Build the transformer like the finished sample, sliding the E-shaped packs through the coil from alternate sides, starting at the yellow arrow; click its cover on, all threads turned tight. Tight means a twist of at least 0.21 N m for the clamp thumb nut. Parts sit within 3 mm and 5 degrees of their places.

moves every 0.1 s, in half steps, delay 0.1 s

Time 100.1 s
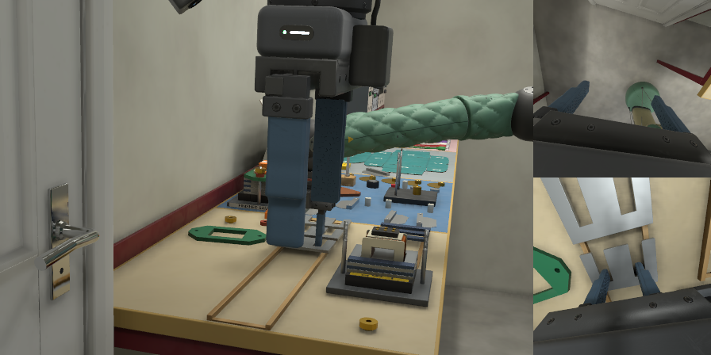C511 R522604594500600500595500470046e645532622 L508529359500600500526500596110e606482278

R502496500500500500460
R502498500500500500462
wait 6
R502484500
R502468498e489486494
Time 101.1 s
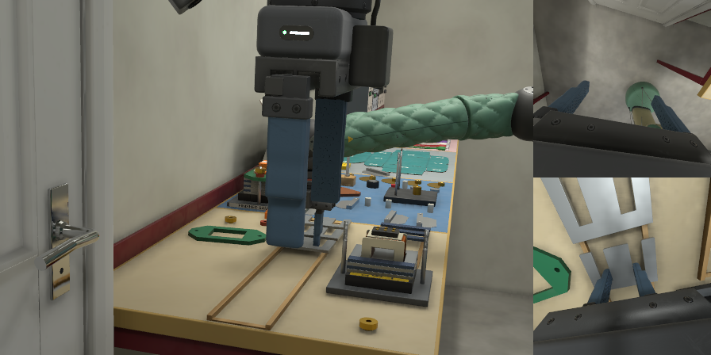C511 R522604594500600500595500470037e645532622 L508529359500600500526500596110e606482278

R506446487e495476493
R513428469
R523420443
R529420422502498500500
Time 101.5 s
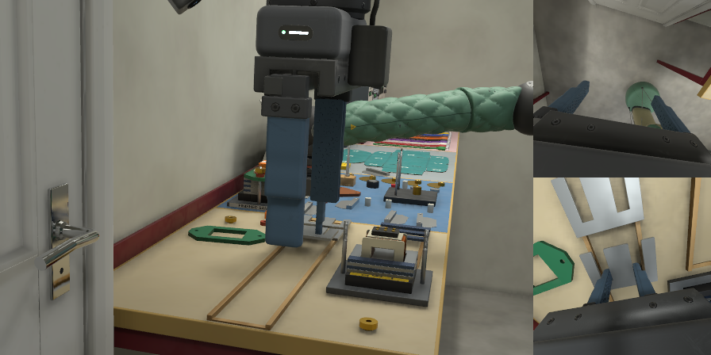C511 R523597592500600500595500470037e646528621 L508529359500600500526500596110e606482278

R535428407
R538434400500498500500e494468489
R541442396e489466486
R544448389e485466484
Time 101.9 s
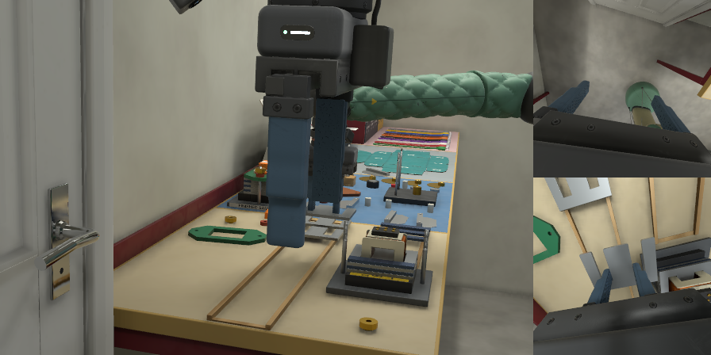C511 R530580573500600501596501471037e648522620 L508529359500600500526500597110e606482278

R544460387498498498500e479470483
R543470383e473472482
R543488385500498500500e468474481
R544502387500498500500e464478480
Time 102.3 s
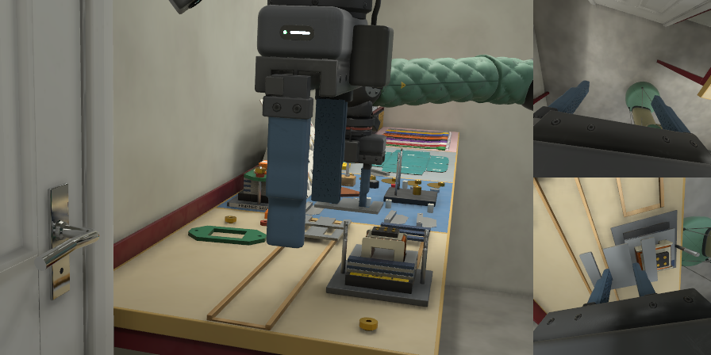C511 R539572549500600501596500472037e646515617 L508529359500600500526500596110e606482278

R536526404e460488482
R531548422498498500500e459502487
R520564452e464512492
R514570473e469520495
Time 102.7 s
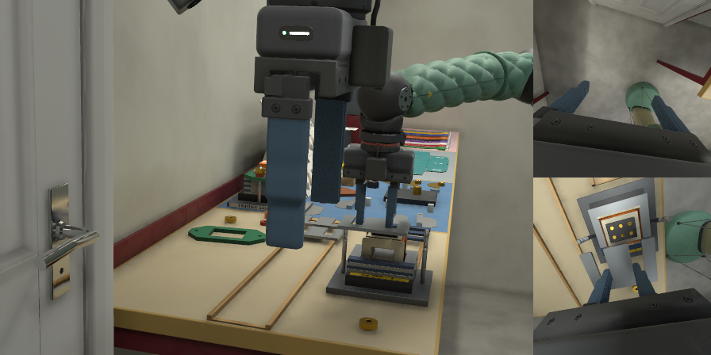C511 R547577528500600501596500473037e640512614 L508529358500600500526500596110e606482279

R506554489
R504534497
R504516499
hold
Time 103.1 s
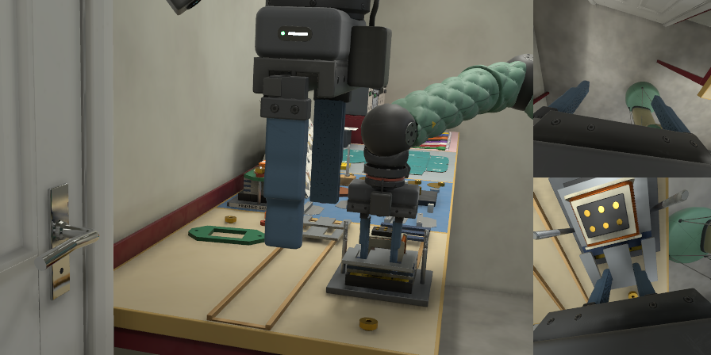C511 R549589525500600500596500473037e637515614 L508529359500600500526500596110e606482279

hold
hold
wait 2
R502496502
R503496504
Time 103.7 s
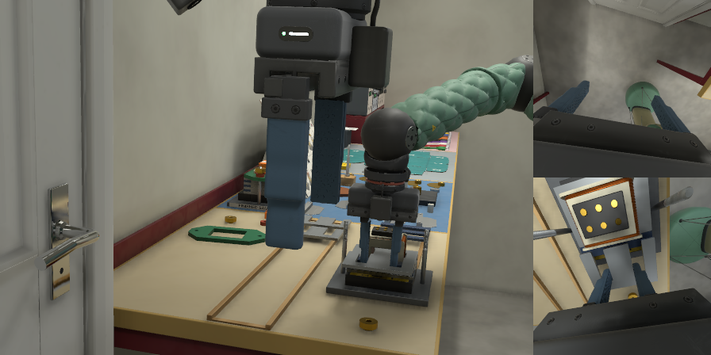C511 R549590525500600500596500473037e636516614 L508529359500600500526500596110e606482278

hold
hold
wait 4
R503500506
R506502511
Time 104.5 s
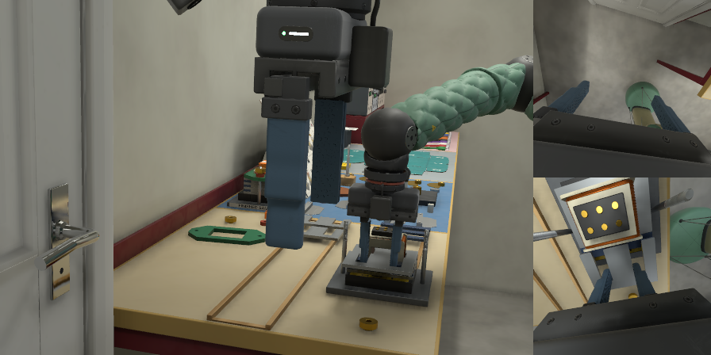C511 R549590525500600501596500473037e637516614 L508529359500600500526500596110e606482278

R507500515
R507498517
R510496523
R511496531
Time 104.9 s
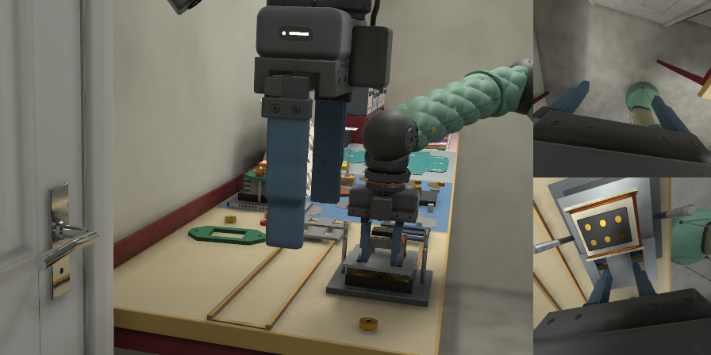C511 R549591528500600500596500473037e639517615 L508529359500600500526500596110e606482278

R512496532
R511496531
R507496519
hold
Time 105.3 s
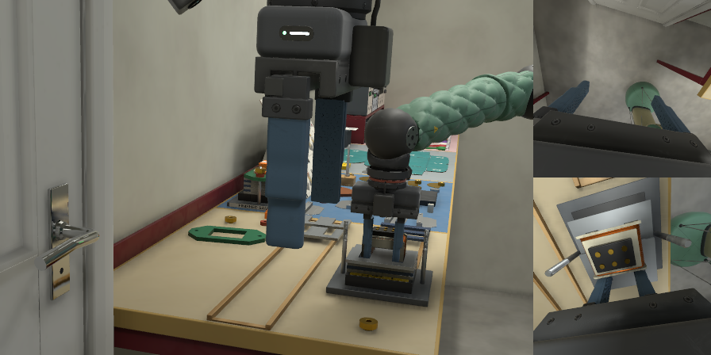C511 R552591535500600500596500473037e644520618 L508529359500600500526500596110e606482278

hold
R502498500500500500510
R502496500500500500508
hold
hold
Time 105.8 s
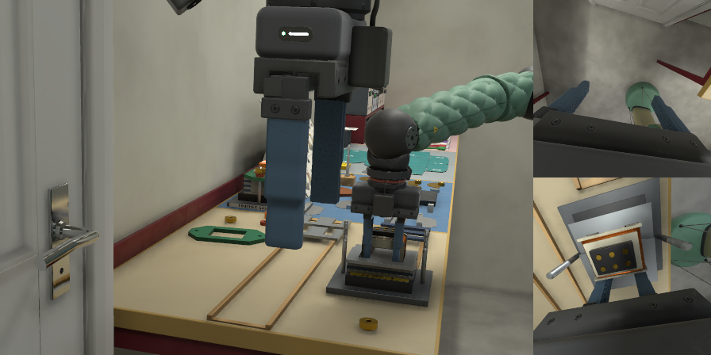C511 R551591535500600500596500473045e645520619 L508529359500600500526500596110e606482279

hold
R502488502e495488495
R502478498e493486493
R497480482
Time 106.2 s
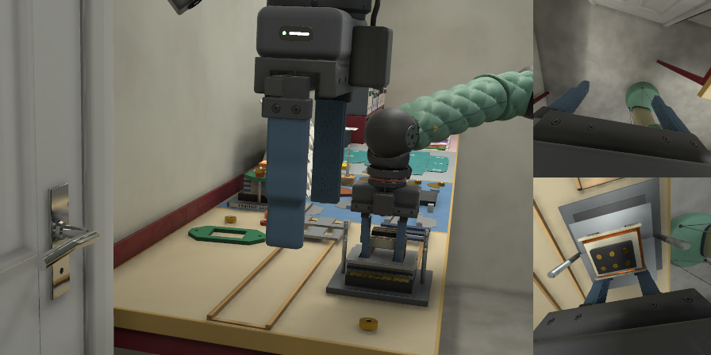C511 R551590535500600500596500473045e645519618 L508529359500600500526500596110e606482279

R492490463
R485498448
R484504444
R489516461
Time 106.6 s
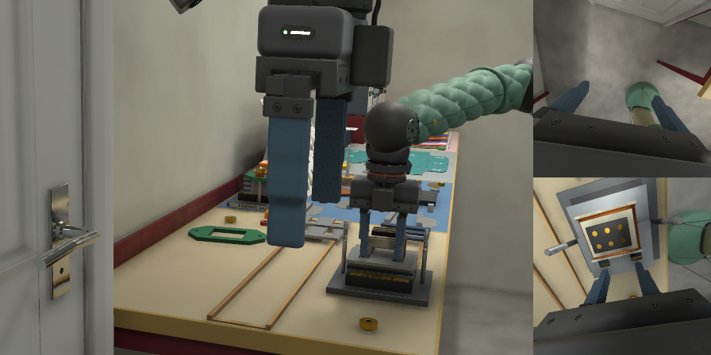C511 R550588529500600501596500473045e639516615 L508529359500600500526500597110e606482279

R498524486500500500500e474502490
R506518511
R510504525
R513498530
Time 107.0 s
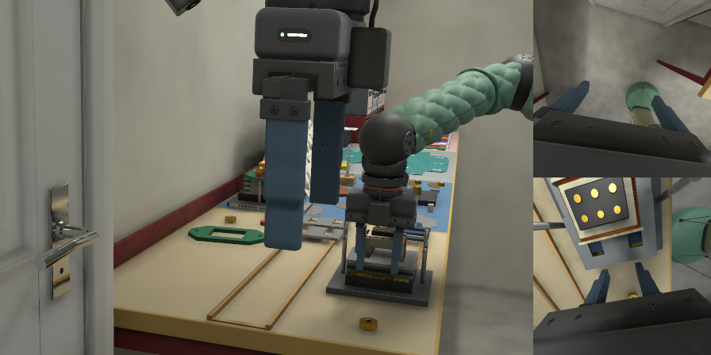C511 R548592523500600501596500473045e635516613 L508529359500600500526500596110e606482279

R511498531
R511498527
R507498519
hold
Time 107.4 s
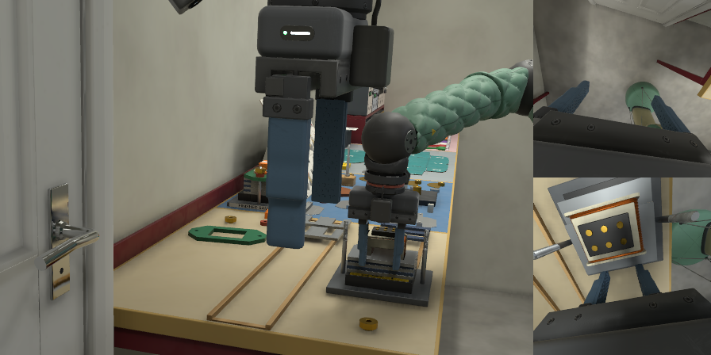C511 R550592529500600501596500473045e640518616 L508529359500600500526500597110e606482278

R503498504
hold
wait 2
R501490496
R501482492
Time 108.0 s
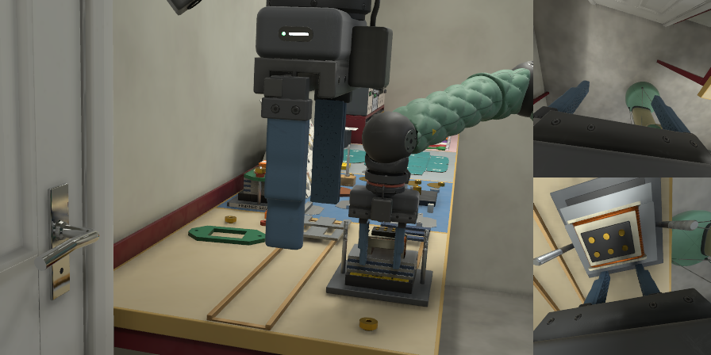C511 R550592530500600501596500473045e641519617 L508529359500600500526500596110e606482279

R501474494
R502466500
R506450511500494500500e510484498
R512434524500488500500e525484502
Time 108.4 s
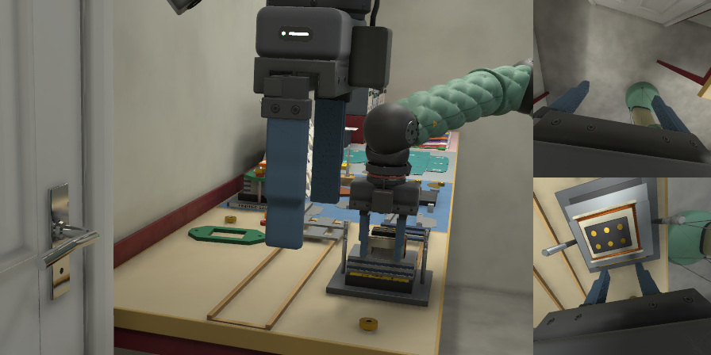C511 R550588529500600501596500473045e641517616 L508529359500600500526500596110e606482279

R524426547500476500500e547498514
R536432571500464500500e565516523
R546446593500452500500e580534531
R552468605500446500493e587548532
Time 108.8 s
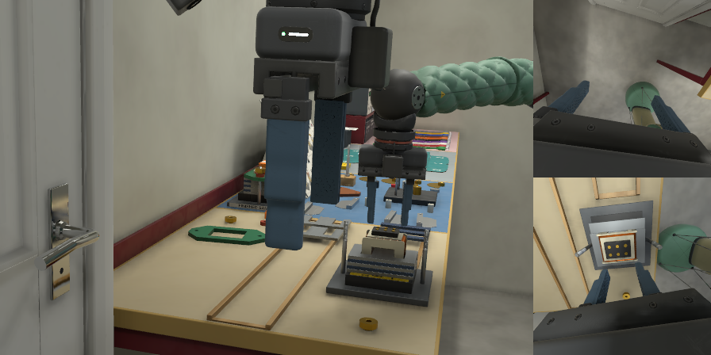C511 R554573539500600501600500490045e652516619 L508529358500600500526500596110e606482279

R555484610500442500500e591558531
R555494610500440500500e588562526
R556504612502440500500e587566522
R556512612502440500500e584566516
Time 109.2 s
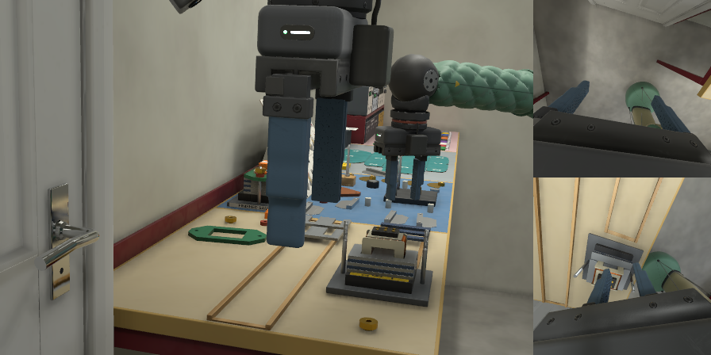C511 R563569559500600500596500526038e673528626 L508529359500600500526500597110e606482279

R555518610502440500500e581568512
R555524610500440500494e578566507
R555532608500442500500e573562502
R552540605502444500500
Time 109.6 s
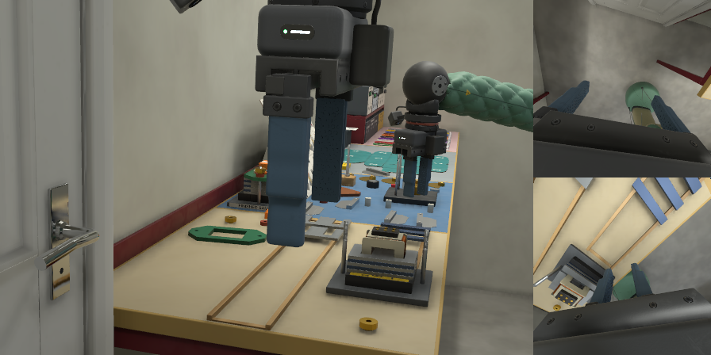C511 R576573586499600500573501569032e692543629 L508529359500600500526500597110e606482279

R546544593502448500500
R543548584502452500500
R533550563502464500500
R523550541502476500500
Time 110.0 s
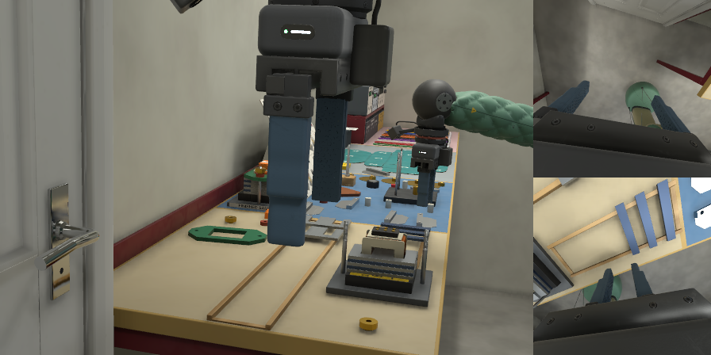C511 R586583607500600500541500591032e707556629 L508529359500600500526500597110e606482279

R511540518
R505530505500496500500
R502512498
R502502498
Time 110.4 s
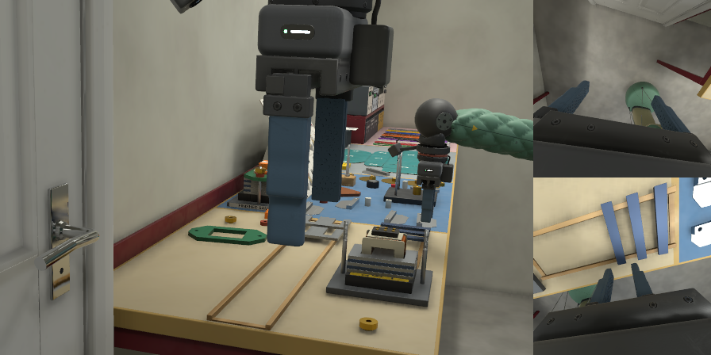C511 R588592613500600500531500595032e712560628 L508529359500600500526500597110e606482279

hold
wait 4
R499496494
hold
hold
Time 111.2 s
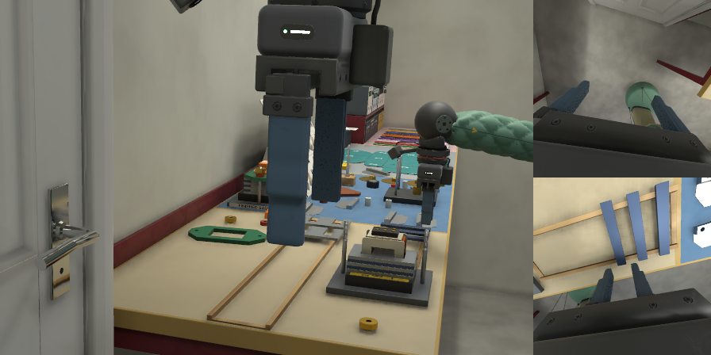C511 R588593613500600500531500595032e712560628 L508529359500600500526500596110e606482279

hold
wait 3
R502508498
R502520498
R502530498
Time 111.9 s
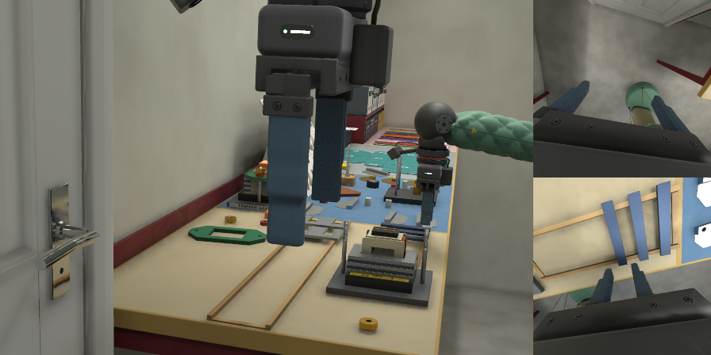C511 R588594612500600500531500595032e712560628 L508529359500600500526500596110e606482279

R502534498
R502530498
R502522498
R502510498
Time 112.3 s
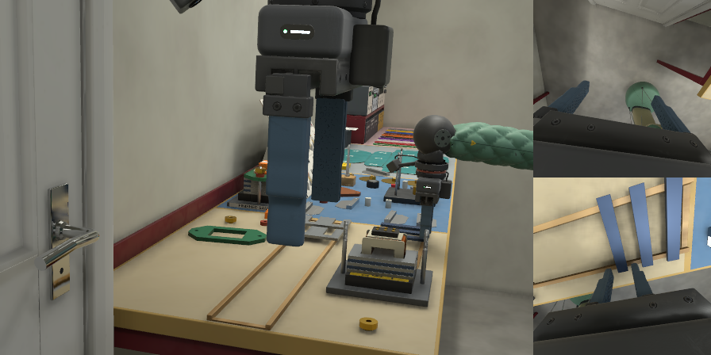C511 R588601612500600500531500595032e713562628 L508529359500600500526500596110e606482279

hold
hold
R502496498500500500467
hold
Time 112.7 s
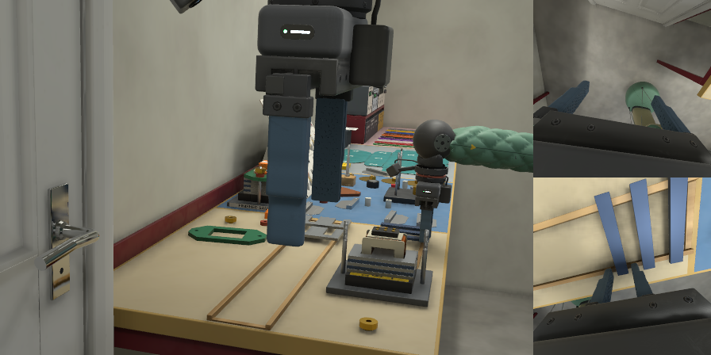C511 R588603612500600500531500595032e713562628 L508529359500600500526500596110e606482279

hold
hold
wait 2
R502482500
R499466496
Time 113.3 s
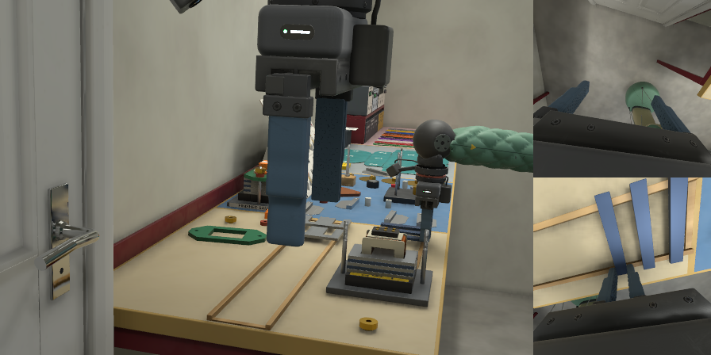C511 R588603612500600500531500595018e713562628 L508529359500600500526500596110e606482279

R495448481
R489434461
R480432432500498500500
R470434406e439452508
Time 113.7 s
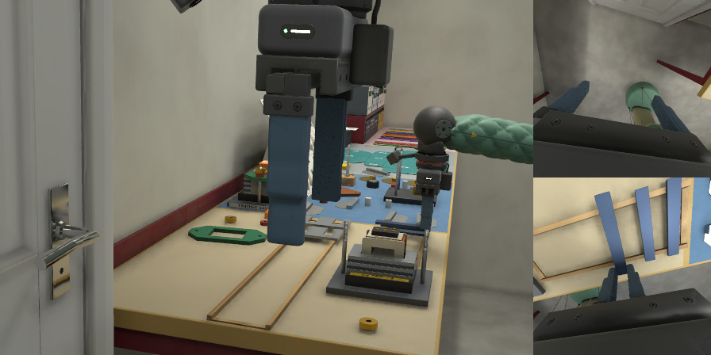C511 R587594608500600500531500595018e710559628 L508529359500600500526500597110e606482279

R463444389500496500500e426438509
R462452383e422432505
R461462377498498498500
R462470375498498498500
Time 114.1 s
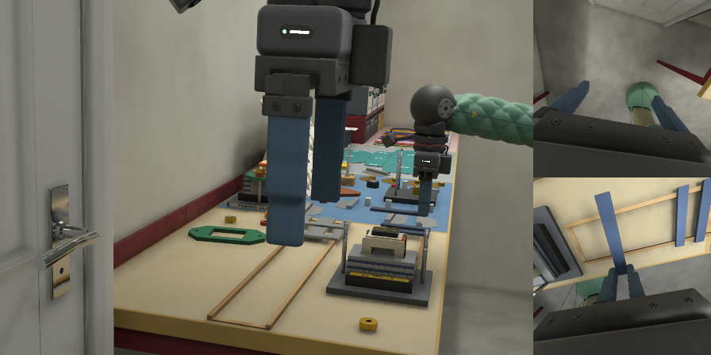C511 R580582587500600500529500596018e697548630 L508529359500600500526500597110e606482279

R463480380
R464490386498498498500e405440490
R470502410e419450488
R478514431500498500500e436468491
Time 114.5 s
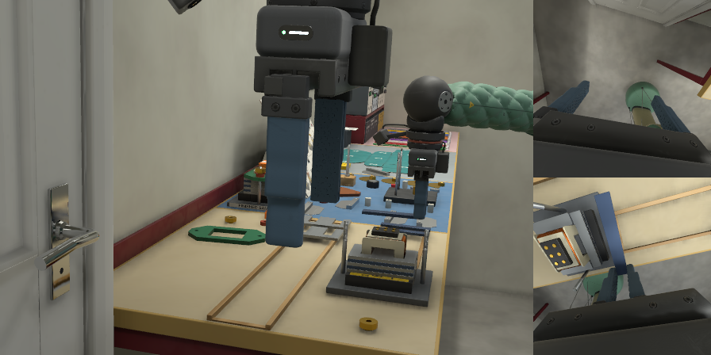C511 R573578564501600500528500596018e678535628 L508529359500600500526500596110e606482279

R489524461e461488495
R497526484e479498497
R501518496
hold
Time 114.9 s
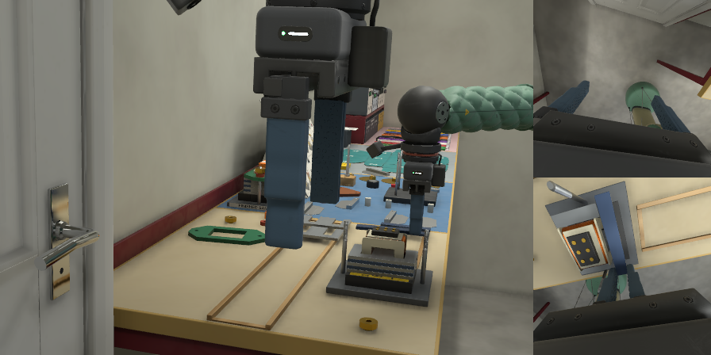C511 R569583551502600499527500596018e670531627 L508529359500600500526500596110e606482279

hold
hold
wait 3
R505498503
hold
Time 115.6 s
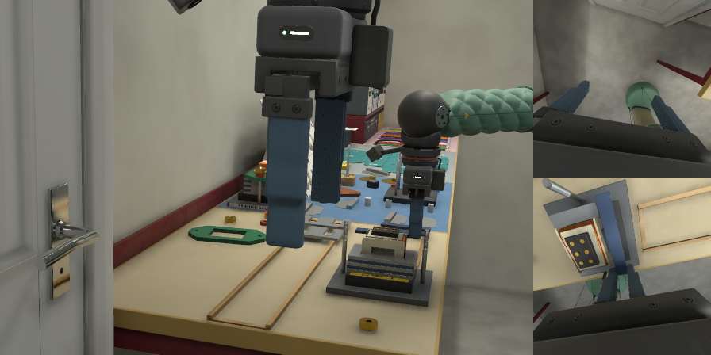C511 R569584551502600499527500596018e669531627 L508529359500600500526500597110e606482279

hold
hold
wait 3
R502504498
R501512496
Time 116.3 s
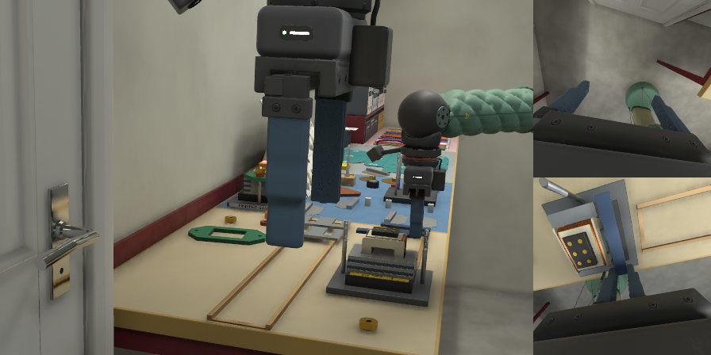C511 R569584552502600499527500596018e670532627 L508529359500600500526500596110e606482279

R499516494
R499516496
R502514498
R502512498
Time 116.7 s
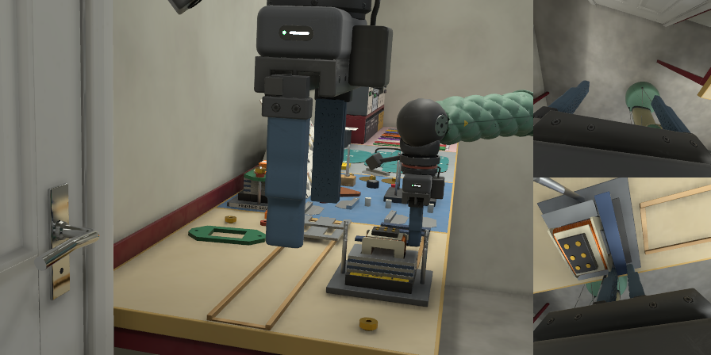C511 R569588551502600499527500596018e669533627 L508529359500600500526500596110e606482279

R501504496
R501498494
hold
R500498498500500500510
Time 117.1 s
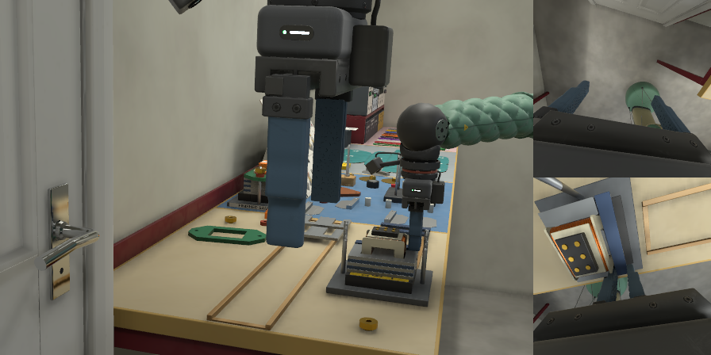C511 R569590550502600499527500596018e668533627 L508529359500600500526500596110e606482279

R500498500500500500507
hold
hold
hold
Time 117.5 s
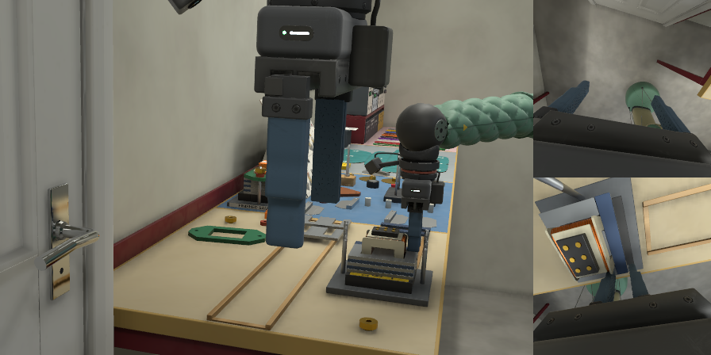C511 R569590550502600499527500596025e668533627 L508529359500600500526500596110e606482279

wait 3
R502484500
R500468502
R495448509502506500500
R491438520502514500500e497478496
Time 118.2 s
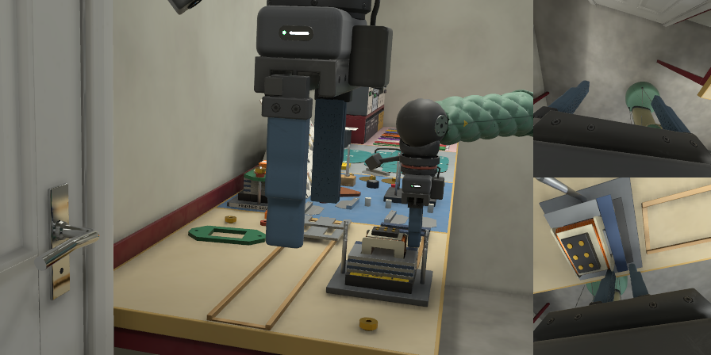C511 R569587550502600499527500596025e668532627 L508529359500600500526500596110e606482279

R477436543500530502500e499478494
R462444565500544502508e499482496
R454466585502558500500e491492497
R444480601502568500514e487494498
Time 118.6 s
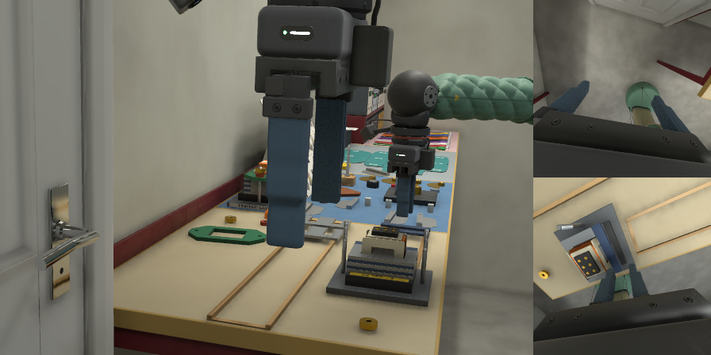C511 R563575559502600499546500589025e669528626 L508529359500600500526500597110e606482279

R440494610502574502500e483496497
R441502607502572502500e477496496
R439508608502572502500e473498497
R439514608502574502507e462496494
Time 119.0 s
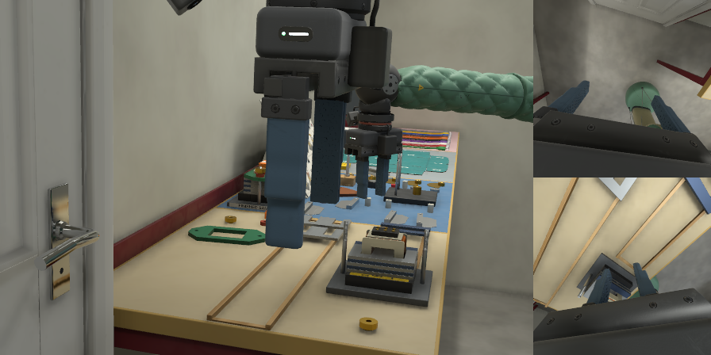C511 R550573581502600499584499554039e667528626 L508529359500600500526500597110e606482279

R439522608502574502500e458496493
R441530605502572502500e452496492
R447538594502564502500
R455546581502556502500
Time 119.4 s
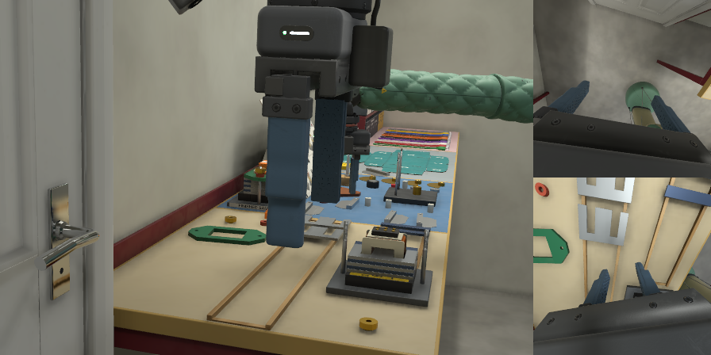C511 R537577603501600499600499504046e661527625 L508529359500600500526500596110e606482279

R469554556502540502500
R481556534502524502500
R493548515502510502500
R499532504
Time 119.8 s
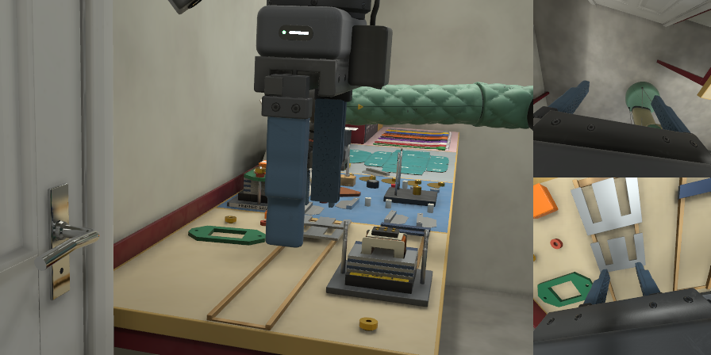C511 R529589616501600500596499473046e656530624 L508529359500600500526500596110e606482278

R502518498
R501502496500500500500
hold
hold
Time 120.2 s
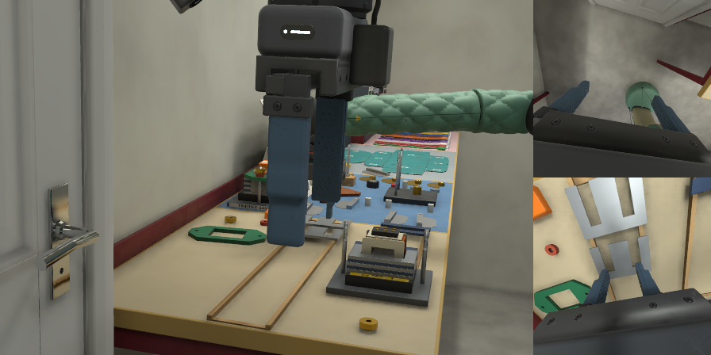C511 R529594617500600500596500472046e655532625 L508529359500600500526500596110e606482278

hold
hold
hold
R502496498
hold
hold
R502496498
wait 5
R502508498
R502522498
R502532500e486506498
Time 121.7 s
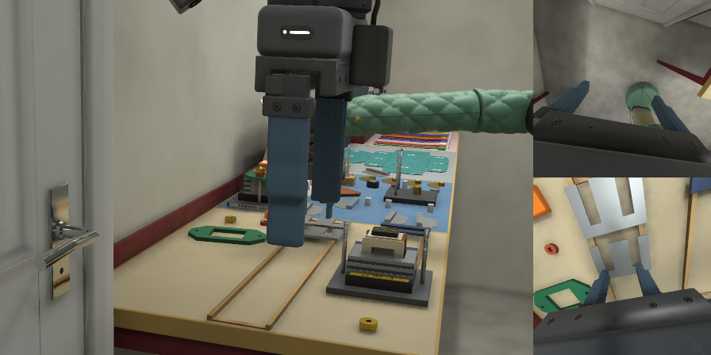C511 R528594616500600500596500472046e655532624 L508529359500600500526500596110e606482278

R502534500e486506498
R502530498e486508498
R502522498e486508498
R502510500
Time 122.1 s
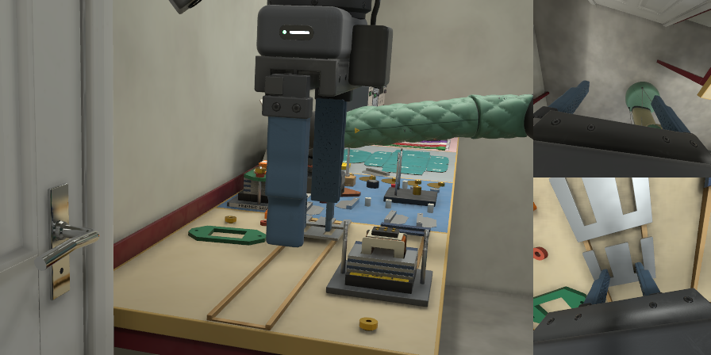C511 R529602616501600500596499472046e654533625 L508529359500600500526500596110e606482278

hold
hold
R502496498500502500460
R502496498500502500460
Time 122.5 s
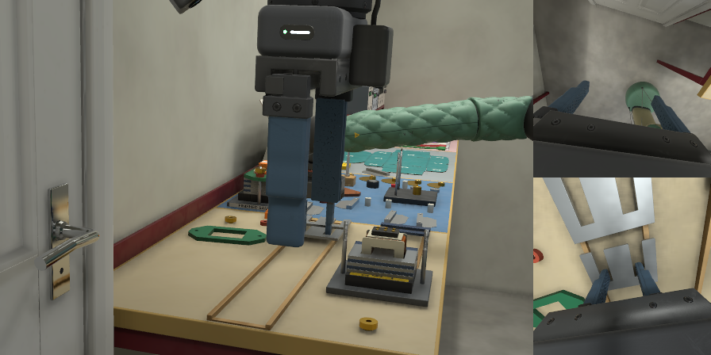C511 R529604616500600500596500472046e654534625 L508529359500600500526500596110e606482278

R502496500500500500460
R502496500500498502460
R502496500500500502490
R502496500500500500490
